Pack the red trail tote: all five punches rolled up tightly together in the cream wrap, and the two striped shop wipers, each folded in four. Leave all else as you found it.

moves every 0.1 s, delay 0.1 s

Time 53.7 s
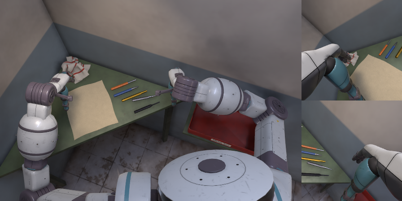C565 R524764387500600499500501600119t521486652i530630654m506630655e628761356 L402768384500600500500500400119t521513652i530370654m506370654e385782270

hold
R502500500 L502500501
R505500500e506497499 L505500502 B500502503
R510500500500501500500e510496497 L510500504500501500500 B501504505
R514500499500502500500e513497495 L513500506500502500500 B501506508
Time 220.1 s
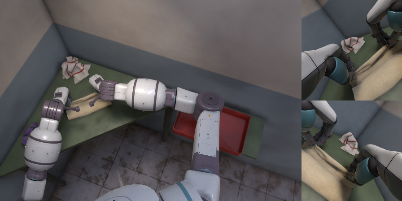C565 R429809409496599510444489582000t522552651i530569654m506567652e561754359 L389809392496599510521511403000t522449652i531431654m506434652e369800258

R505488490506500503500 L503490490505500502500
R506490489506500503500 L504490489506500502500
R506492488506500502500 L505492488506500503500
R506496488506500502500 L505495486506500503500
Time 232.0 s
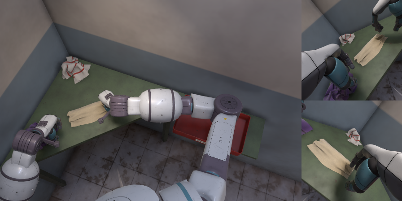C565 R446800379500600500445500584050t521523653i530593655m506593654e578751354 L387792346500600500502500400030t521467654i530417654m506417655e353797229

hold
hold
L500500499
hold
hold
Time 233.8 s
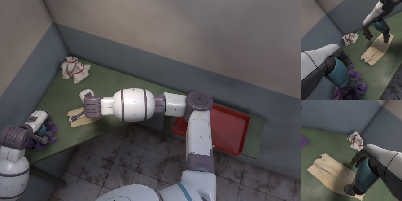C565 R420804383500600500459500591072t521512653i530604655m506605654e550756360 L376789350500600500499500400036t521470654i530414654m506414655e349794230

R483512502 L488496504500501500500t500501500i500498500m500498500
R489511501 L489497504500501500500i500499500m500499500
R495508500501500500500 L491497503500501500500t500501500
R498507499 L493498502
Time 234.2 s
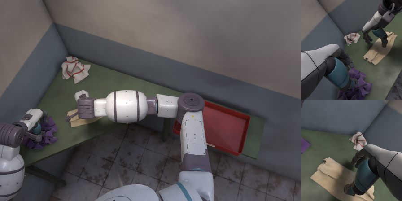C565 R413809383500600500461500592072t521512653i530604655m506605654e542760360 L371788351500600500498500400039t521471654i530412655m506412655e347792231

R500509500 L496499501
R500511500
R500512500
R500512500e501502499
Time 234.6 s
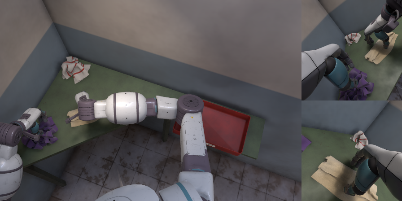C565 R413812383500600500461500592072t521512653i530604655m506605654e541762359 L370787352500600500497500400039t521472654i530412655m506412655e347791231

R501510500
R500506500
R500503500
hold
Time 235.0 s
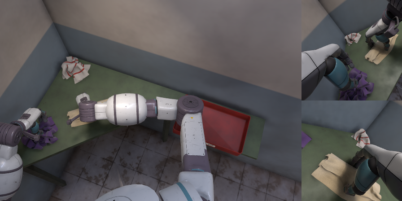C565 R413816383500600500461500592072t521512653i530604655m506605654e541762359 L370787352500600500497500400039t521472654i530412655m506412655e347791231

hold
R500502500501500501500t500503500i500497500m500497500
R500503499502500501500t500506500m500499500
Rt500503500i500499500m500499500
Rt501505500i500497500m500497500
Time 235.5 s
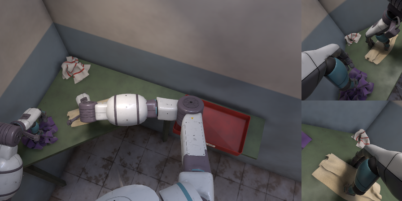C565 R413816383499600501461498592069t521513653i530602655m506603654e542763359 L370787352500600500497500400039t521472654i530412655m506412655e347791231

R500504501501500500500t501505500m500498500
Rt501516499i500490499m500495499
Rt502526497i500484498m500492499
Rt502527496i500483498m500490499
R501503500t502521497i499485498m500492499
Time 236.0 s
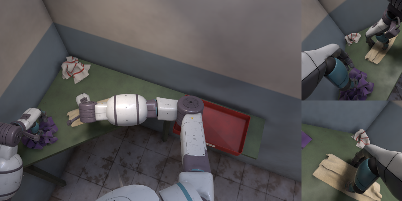C565 R413816383499600501461499592053t521523653i530596654m506597654e542763359 L370787352500600500497500400039t521472654i530412655m506412655e347791231

R501504499t502520497
R501504498m500492499
Rt502522495i500483497m501491498
R502504498t502525495i500481497m501489498
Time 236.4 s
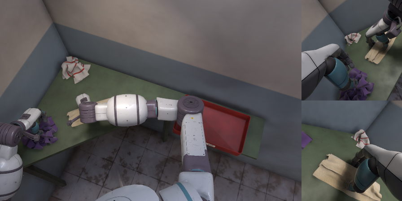C565 R413816383499600502461498592052t521524653i530595654m505596654e542763358 L370787352500600500497500400039t521472654i530412655m506412655e347791231

Rt502526495
R501504498t502526494i499480496
Rm500489498
R501505498
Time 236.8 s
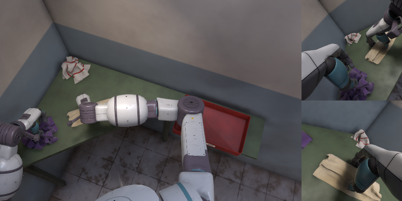C565 R414815383499600502461498592051t521524653i530595655m506596654e542763358 L370787352500600500497500400039t521472654i530412655m506412655e347791231

Rt503526494
hold
hold
hold
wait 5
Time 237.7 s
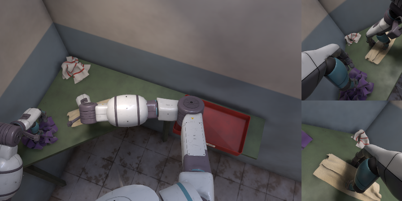C565 R414815382499600502461497592051t521524653i530595654m506595654e542763358 L370787352500600500497500400039t521472654i530412655m506412655e347791231

hold
Rt502526494i500481497
hold
Rm500489498
hold
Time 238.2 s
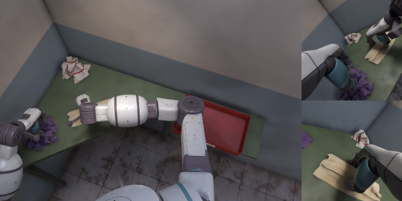C565 R414815382499600502461497592049t521525653i530593654m506595654e542763358 L370787352500600500497500400039t521472654i530412655m506412655e347791231

Rt502527494
Ri500481496
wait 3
R501504499
R501502499
R500499500
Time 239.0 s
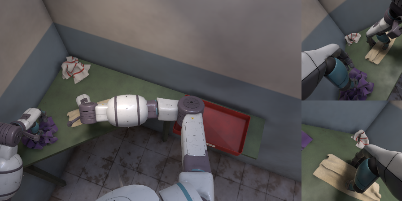C565 R414815382499600502461497592049t521525653i530593655m506595654e542763358 L370787352500600500497500400039t521472654i530412655m506412655e347791231

R500496500i500481496
R500495500i500482496m500489497
R501496500t502517496i500485497m500491498
R500495500t501506499m500494499
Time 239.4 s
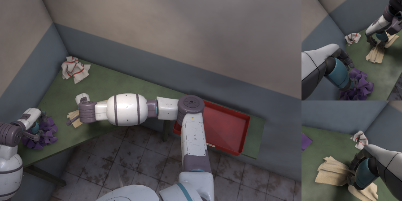C565 R414812382499600502461498592015t522546649i530577651m506585652e542762359 L370787352500600500497500400039t521472654i530412655m506412655e347791231

R500492501t501504500i500495500m500496501
R500493500t501505499i500495499m500496500
R500495500t501507498i500494499m500495499
R500497500t500507498i500494499m500494499
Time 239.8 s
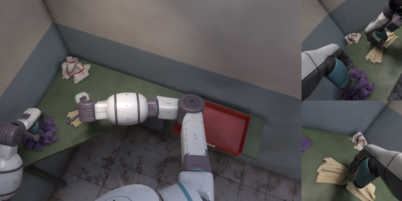C565 R414810382499600502461498592003t523552648i530571651m506579652e542761359 L370787352500600500497500400039t521472654i530412655m506412655e347791231

Rt500507498i499493499
Rt501509497i499492498m500496500
Rt501511496i500490497m501496499
Rt501512496i500490497m501495500
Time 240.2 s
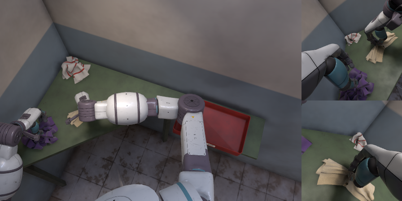C565 R414809382499600502461498592000t523552648i529570652m506573652e542761359 L370787352500600500497500400039t521472654i530412655m506412655e347791231

Ri500489497
Rt501513495i499488496m500496499
Rt502514495i499487496
Rm500497499
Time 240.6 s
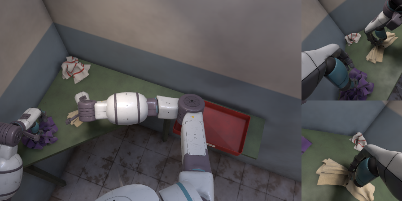C565 R414809382499600502461498592000t522553649i530570653m506569651e542761359 L370787352500600500497500400039t521472654i530412655m506412655e347791231

Rt502515495i500486495
Rm500497499
Rt502516494i500485494m500497499
R500502500m500496499
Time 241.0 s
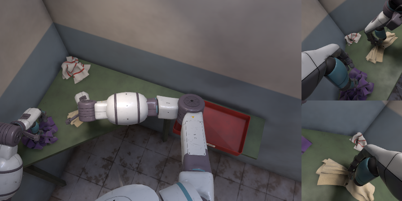C565 R414809382499600502461498592000t522554650i530570654m506568651e542761359 L370787352500600500497500400039t521472654i530412655m506412655e347791231

R500504500i499484494e500498501
Rt501512495i499487495m500498500
R500501500t500502499i499494498m500502501
R500501500t499489502i500504500m500508502
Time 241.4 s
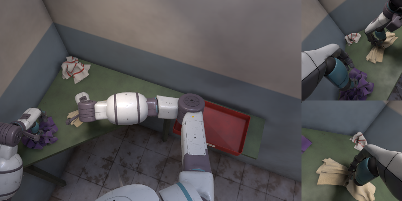C565 R414810382499600502461498592000t522553650i530570654m506567652e542760360 L370787352500600500497500400039t521472654i530412655m506412655e347791231

Rt499486503i500506501m500509503
Rt499486503i500507501m499507502
Rt500495502i500502501m500502501
Rt500496500i500503500m500504500
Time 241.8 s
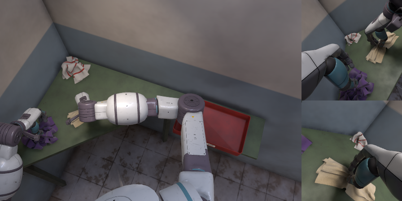C565 R414810382499600502461498592017t521539653i530576655m506576655e542761360 L370787352500600500497500400039t521472654i530412655m506412655e347791231

Rt500497500i500503500m500504500
hold
Ri500502500
hold
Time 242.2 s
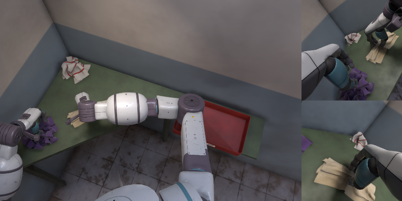C565 R414810382499600502461498592023t521536653i530579655m506580655e542761360 L370787352500600500497500400039t521472654i530412655m506412655e347791231

hold
Rt500497500i500503500m500503500
R500501500t500496500i500504500m500504500
hold
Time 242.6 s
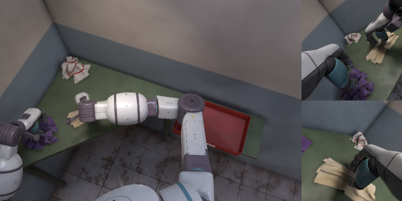C565 R414810382499600502461498592027t521534653i530582655m506582655e542761360 L370787352500600500497500400039t521472654i530412655m506412655e347791231

hold
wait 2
Rt501497500i500503500m500503500
Rt501496500i500504500m500504500
hold
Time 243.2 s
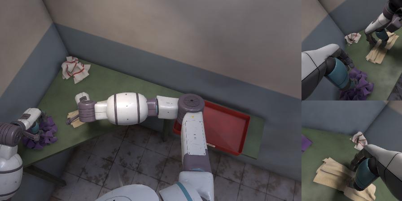C565 R414810382499600502461498592035t521531653i530586655m506586655e542761359 L370787352500600500497500400039t521472654i530412655m506412655e347791231

Rt500498500
hold
hold
Rt500497500i500503500m500503500
Rt500496500i500504500m500504500
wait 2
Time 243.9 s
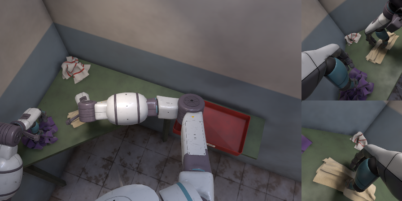C565 R414811382499600502461498592044t521526653i530590655m506590655e542761359 L370787352500600500497500400039t521472654i530412655m506412655e347791231

hold
Ri500499500
Rt500497500i500503500m500503500
Rt500496500i500504500m500504500
R500501500
Rt500498500
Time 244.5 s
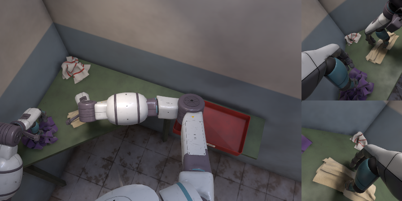C565 R414811382499600502461498592053t521522653i530595655m506595655e542761359 L370787352500600500497500400039t521472654i530412655m506412655e347791231

hold
hold
R501495500t500497500i500503500m500503500
R503489500t501500500i499500500m500500499
R506482501t500497500i500503500m500503500
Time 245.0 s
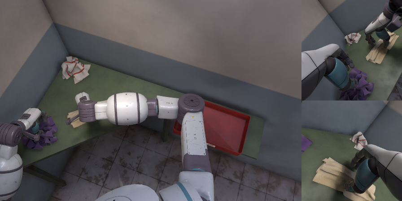C565 R414809382499600502461498592057t521519653i530597655m506597655e542761360 L370787352500600500497500400039t521472654i530412655m506412655e347791231

R509478502t500499500i501500500m501500500
R516481505500498500500t500496500i500504500m500504500
R524489509499496500500t500499500i500501500m500500499e527488501
R529496511499495499500t500497500i500503500m500503500e533489499
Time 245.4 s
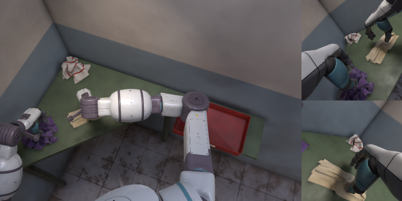C565 R419802384499600502459497591062t521517653i530599655m506599654e546757360 L369787352500600500497500400039t521472654i530412655m506412655e347791231

R530497511499495499500t500499500i500501500m500501500e533490497
R530498510499495500500t500496500i500503500m500504500e533492495
R529498510499495500500t500499500i500501500m500501500e533491495
R525499509498495499500t500497500i500503500m500503500
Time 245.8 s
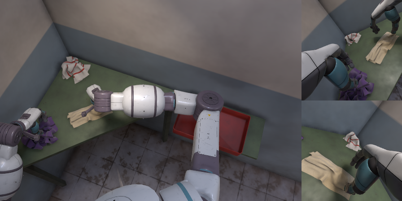C565 R431801388499600501452498588067t521514653i530601655m506602654e560753359 L370787352500600500497500400039t521472654i530412655m506412655e347791231

R519498508499496499500t500496500i500504500m500504500
R511499505499498500500
hold
R501500500
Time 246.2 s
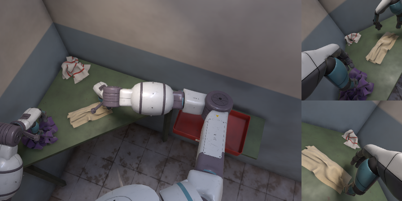C565 R438800391500600500448500586074t521511653i530605655m506605654e569751358 L370787352500600500497500400039t521472654i530412655m506412655e347791231

hold
Rt500501500i500499500m500499500
R500500495499498500500t500505500i500496500m500496500 L505502501499500500500
R500500489498496499500t500508500i500493500m500493500 L513504502498500499500
R500501480497495499500t500510500i500490500m500490500 L523507503496499499500
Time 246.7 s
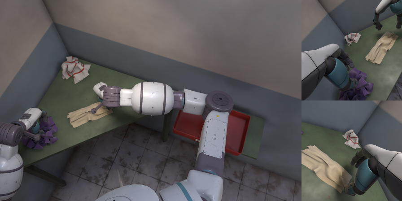C565 R438800390500600499447501585069t521514653i530603655m506603654e569751358 L371788352500600499497499400039t521472654i530412655m506412655e347791231

R500502473496494499500t500511500i500489500m500489500 L531509504496499499500
R501502468495494499500t500509500i500494500m500490500 L536510505496499499500
R501502467496495499500t501503500i500497500m500499500e503499499 L537511505496499498500
R500504473496495499500t500498500m500500501 L537511505496498498500
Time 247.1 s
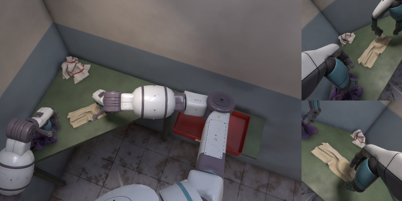C565 R439801378502600494440506580045t521526653i530592655m506590654e570751357 L384792354502600493499493400039t521472654i530412655m506412655e351794237

R500507484496494499500t500501500i500496500m500498500 L537511505497499499500
R500512493495494498500t500503500i500497500m500499500 L534514505497499499500
R500513499495495498500t501514497i500491498m500496498 L530519506496499498500
R500514500496495499500t500502500i500499500m500498500 L524526507496499498500
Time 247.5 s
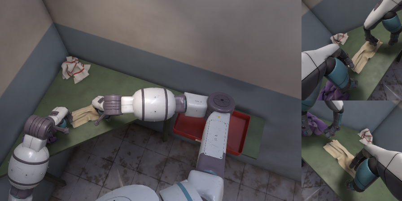C565 R439804371505599488434512574042t522527653i530588655m506590654e571752357 L399797355505599489500489401039t521472654i530412655m506412655e358798244

R500514501496494499500 L519530507497499499500
R500512501 L515528506498499499500
R499508501498498500500 L510522504
R500507500i500501500 L506515502
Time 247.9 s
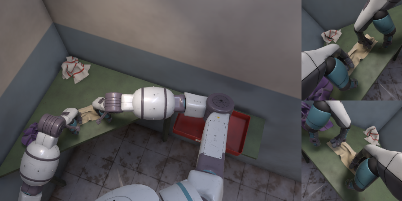C565 R439810372507598484430516569039t521528653i530587655m506588655e571753356 L406809358507598484502484401039t521472654i530412655m506412655e365802247

R500506499 L503510501
R500507499 L500507500
R500509500 L500509500
R500509500 L500509500
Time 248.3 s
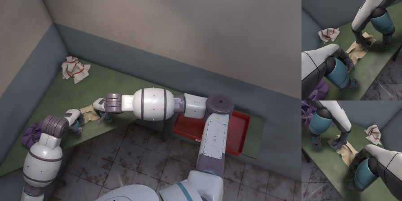C565 R439812371507598484430517569040t521528653i530588655m506588655e571754356 L407813358507599484502484401039t521472654i530412655m506412655e366804245

R500507500 L500508500
R500504500 L500504499m500499500
R501502498 L501502498
R502501496m500501500 L502502496m500498500
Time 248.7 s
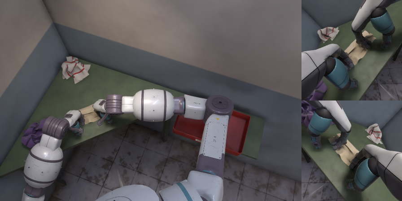C565 R439815371507598484430516569039t521528653i530588655m506587654e571756355 L407815358507599485502484401039t521472654i530412654m506413654e366804244

R503501494 L503501494m500498500
R503501493 L503501493
R503501493m500501501e503498500 L503501493m500498501
R503501494 L503501493i500499500
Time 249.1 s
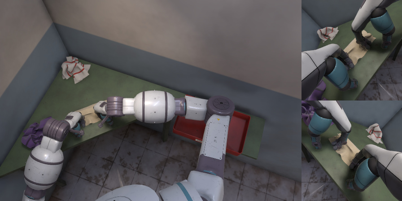C565 R440815369507598484430516569040t521528653i530588655m506588654e572756355 L408815356507599485502485401039t521472654i530412654m506412654e366805242

R503501494 L503501493
R503502493 L503502493
R503502493500500500500 L502502493
R503502494m499501500 L502502494m500499501
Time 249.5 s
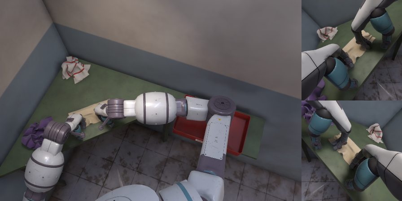C565 R441815366507599484430516569040t521528653i530588655m506588654e573756354 L410815353507599485502485401040t521472654i530411654m506411654e366806240

R502501495 L502501496
R501501497 L501502497
Rm500501501
hold
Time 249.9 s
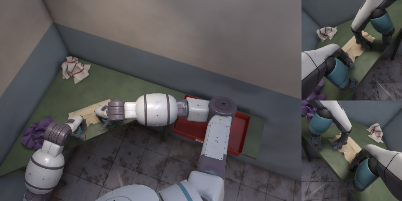C565 R442815365507599484430516569040t521528653i530588655m505588654e574756354 L410815352507599485502485401040t521472654i530411654m506411654e366806239

hold
R500495500501502500500t500498500i500502500m501503501 L499496500500498500500t500503500i500498500m500497501
R501489501502504500500t500494500i500505500m501508500 L498489500501496501500t500506500i500495500m500493501
R502484509503505501500t500491500i500508500m501510500 L494484505502495501500t500509500i500492500m500490500
R505485518503505501500t500489500i500510500m500509499 L489484511502495502500t500510500i500490500m500491499
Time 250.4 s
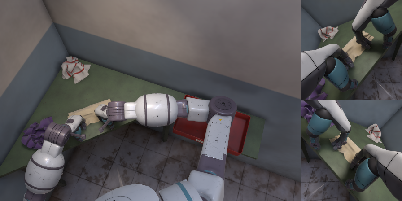C565 R442813365506599486431515571045t521526653i530590655m506592655e574756354 L410813352506599486504486401046t521474654i530409655m506408655e366806239

R506487525503505501500t500489500i500511500m500509500e505490502 L483487516502495502500t500511500i500489500m500491499
R507491528502505500500t500489500i500511500m500509500 L481490519503495502500t500511500i500489500m500491500
R505493528503505500500i500508500m500507500 L482493519503495502500t501508500m500493500
R502496525503505501500 L486497518503495502500
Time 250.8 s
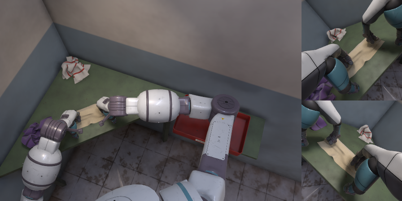C565 R444807374504599489437511577072t521512654i530604655m506605655e576752355 L404807358505599490512489401072t521488654i530395655m506395654e365804244

R498499521503505501500 L490500517503495502500
R495501518503505501500 L493501516503495501500
R493503517503505501500 L494502516503495501500
R492503517504506501500e490502503 L493503516503494502500
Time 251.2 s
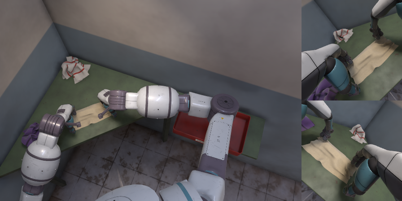C565 R444806383502600493442507581080t521508654i530608655m506608655e574752355 L399807365504600494519493402079t522492654i530392655m506392654e366803247

R492503517504505501500 L493503516503494502500
R493502516504505501500 L493503516503495502500
R495503513503505500500 L495502513503495502500
R496502509503505500500 L496502509503495502500
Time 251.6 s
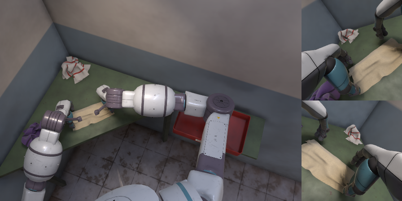C565 R440807391501600497449503586080t521508654i530608655m506608655e570754356 L396808372502600497527497404080t522492654i530392655m506392654e368803250

R498504505 L498504504
R499507501501501501500 L499506501
R500510500 L500509500
R501512500 L500512500
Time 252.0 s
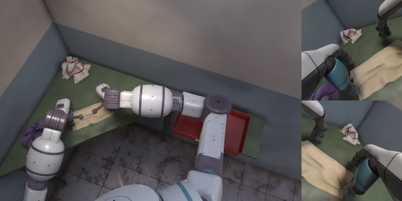C565 R439809393500600500453500588080t521508654i530608655m506608655e568755356 L395810374500600500531500405080t522492654i530392655m506392654e369804251

R501514500 L500515500
R500514500e499503499 L500514500
R499511500 L500512500
R500507500 L500508500
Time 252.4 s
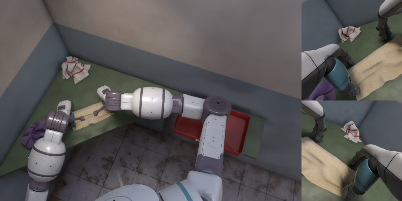C565 R439815393500600500453500588080t521508654i530608655m506608655e568757355 L395815374500600500531500405080t522492654i530392655m506392654e370806249

R500505499
hold
Rt501499500 L500503500
Lt499501499
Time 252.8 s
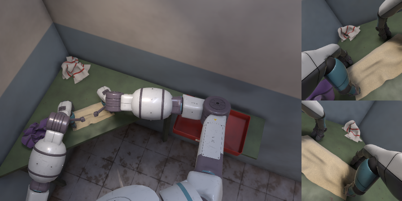C565 R439816393500600500453500588079t521509653i530608655m506608655e568758355 L395816374500600500531500405080t522492654i530392655m506392654e371806248

hold
hold
Rm499500500 L500503500
hold
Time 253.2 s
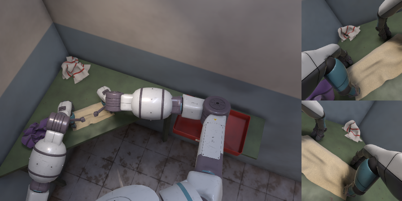C565 R439816393500600499453500588080t521508653i530608655m506608654e568758355 L395817374500600500531500405080t521493653i530392655m506392654e371806248

Rt502499500
Lt500500501
Rt502499500 Lm500500501
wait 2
Rm500501500
